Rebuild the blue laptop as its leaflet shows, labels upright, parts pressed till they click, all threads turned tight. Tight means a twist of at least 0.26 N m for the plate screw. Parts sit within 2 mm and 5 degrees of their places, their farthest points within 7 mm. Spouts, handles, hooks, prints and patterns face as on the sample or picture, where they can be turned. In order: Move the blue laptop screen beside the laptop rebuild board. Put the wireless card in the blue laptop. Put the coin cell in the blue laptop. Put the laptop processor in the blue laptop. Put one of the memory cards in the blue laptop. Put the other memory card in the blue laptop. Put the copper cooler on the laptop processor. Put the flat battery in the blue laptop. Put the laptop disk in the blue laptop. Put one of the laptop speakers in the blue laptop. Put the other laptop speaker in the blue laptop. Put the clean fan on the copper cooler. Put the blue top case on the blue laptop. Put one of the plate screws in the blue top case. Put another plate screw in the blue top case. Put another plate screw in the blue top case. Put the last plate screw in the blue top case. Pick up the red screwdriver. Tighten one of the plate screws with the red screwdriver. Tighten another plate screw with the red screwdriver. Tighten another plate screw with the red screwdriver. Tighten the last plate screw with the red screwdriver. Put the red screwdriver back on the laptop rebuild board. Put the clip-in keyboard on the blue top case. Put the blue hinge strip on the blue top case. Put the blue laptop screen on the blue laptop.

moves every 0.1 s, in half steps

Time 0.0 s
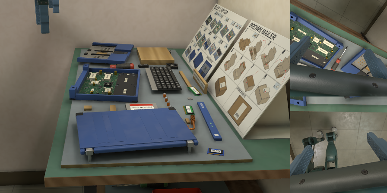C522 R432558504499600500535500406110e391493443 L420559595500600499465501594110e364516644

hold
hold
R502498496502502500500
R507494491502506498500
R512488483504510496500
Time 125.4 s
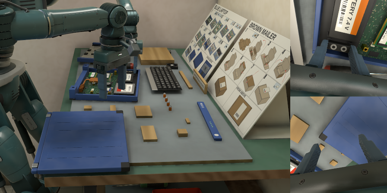C522 R480601498500600500448500414078e421546451 L487622612500600500400500501043e464535676

L500516500
L500520500
L500524500
L500530500
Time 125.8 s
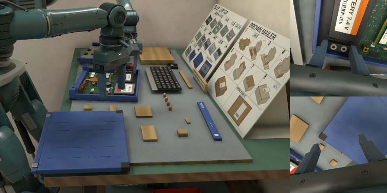C522 R480601498500600500448500414078e421546451 L487623612500600500400500501043e464535675

hold
L500532500
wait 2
L500518500
L500508500
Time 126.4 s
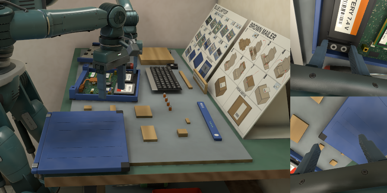C522 R480601498500600500448500414078e421546451 L487623612500600500400500501043e464535675

L500502498
L500498498
L500496498
hold
hold
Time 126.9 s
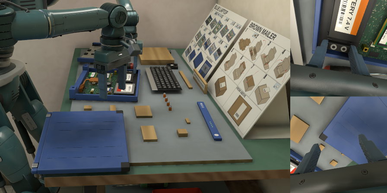C522 R480601498500600500448500414078e421546451 L487623612500600500400500501043e464535676

L500498498500500500510
hold
hold
L500498502
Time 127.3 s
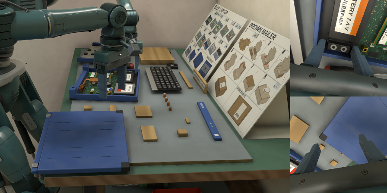C522 R480601498500600500448500414078e421546451 L487622612500600500400500501053e464535676

L500478502
L502452504500498500500
L511436523500488500500
L525436549498476500503e463474540
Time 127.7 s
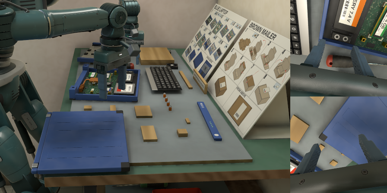C522 R480601498500600500448500414078e421546451 L489612615501600500400501496054e461532679

L540458577498466500500e454486549
L548484594498460500500e454502547
L551498600498456498500e455512545
L553500601498452498500e460512538
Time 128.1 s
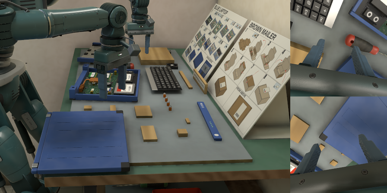C522 R480601498500600500448500414078e421545451 L499608635502600498406501466056e451531689

L553500601498450498500e467510528
L553500601500448498500e473508521
L551502600500448496500e482508514
L553500601500448496500e485502510
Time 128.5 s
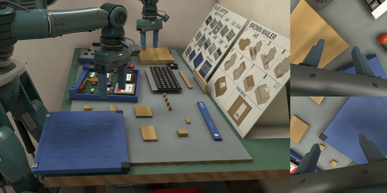C522 R480601498500600500448500414078e421545451 L510608658504600498426502433056e445533694

L553500601500446496500
L553500601500446496500
L551500600500448496500
L553500601500450496500
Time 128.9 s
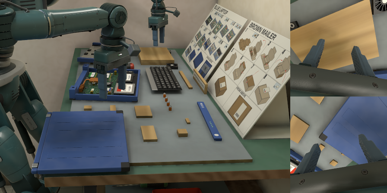C522 R480601498500600500448500414078e421546451 L521608680507600500458503409056e445534694

L553500599500452496500
L551502598502456496500
L548504592502462496500
L545510584502468498500
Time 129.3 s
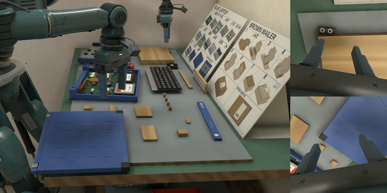C522 R480601498500600500448500414078e421546451 L530608698508600502486504401056e453537688

L532522560502476498500
L517538530502482498500
L507534511502490498500
L504516502
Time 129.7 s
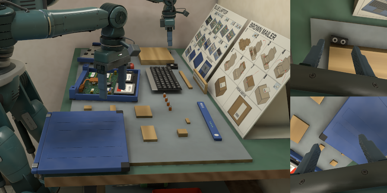C522 R480601498500600500448500414078e421546451 L534615707508600505500505400056e460543681

hold
L500500498500500500500
L500502500
L502510500500496498500
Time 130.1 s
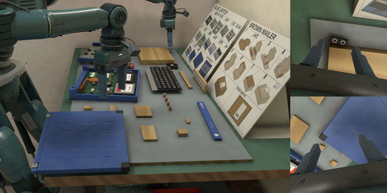C522 R480601498500600500448500414078e421546451 L534615707509600505501505400056e460543680

L504524500500492498500
L502536500500492498500
L502540500500494498500
L502534500500496498500
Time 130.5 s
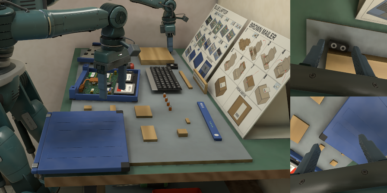C522 R480601498500600500448500414078e421546451 L535622707510599505506505400056e461547679

L502526500
L500516500
hold
hold
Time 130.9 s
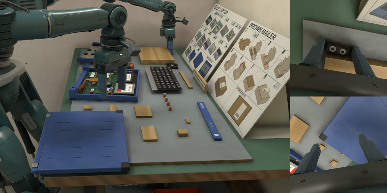C522 R480601498500600500448500414078e421546451 L535625707510599506506505400056e462550677

L500500500500500500475
hold
L500500500
hold
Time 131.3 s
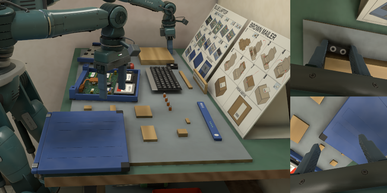C522 R480601498500600500448500414078e421546451 L535625707510599506506505400044e462550677

hold
hold
L500476500
L500448498
Re500502500 L494426485500504500500e478440534
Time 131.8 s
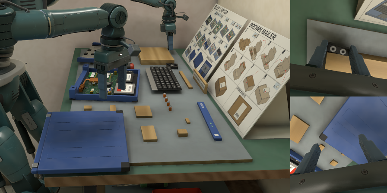C522 R480601498500600500448500414078e421546451 L535618706510599506506505400044e461546680

L488422466500512500500
L479444437500518500500
L472474410500520502500
L467494398500524502500
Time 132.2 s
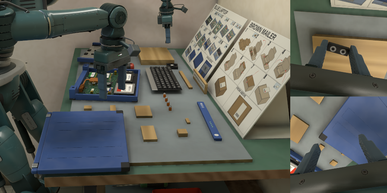C522 R480601498500600500448500414078e421546451 L530608691511599505493505400044e453535688

L465498396500526500500
L466500394500528500500
L468500394500530500500
L467502396500530500500e502488496
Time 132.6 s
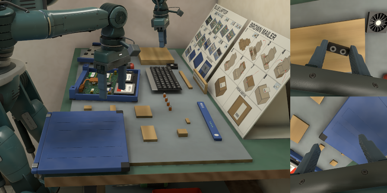C522 R480601498500600500448500414078e421546451 L524608669512599503472506404044e449533691

L467502396500532500500
L468500394500532500500
L468500394500532500500
L467502396502534500500
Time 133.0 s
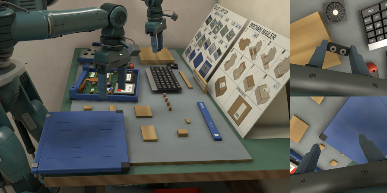C522 R480601498500600500448500414078e421546451 L517608646513599501450507414044e452531689

L467500396502534500500
L467500396500534500500e532486465
L465500396500536500500
L465500396500536500500
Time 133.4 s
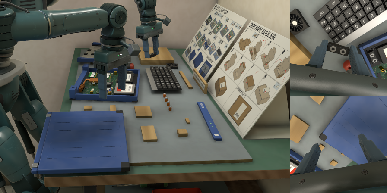C522 R480601498500600500448500414078e421546451 L510608623513599498429508430044e459529681

L468500394500534500500
L468500394500534500500
L467500396500534500500e537488440
L465500396500532498500
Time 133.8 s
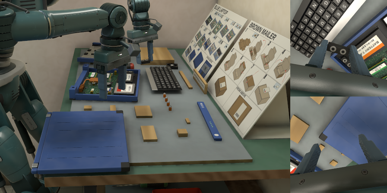C522 R480601498500600500448500414078e421546451 L503608600513599495414509450044e467527669

L467498396500532498500
L467500396498532500500
L467500396498530500500
L465500396500530498500e524496414
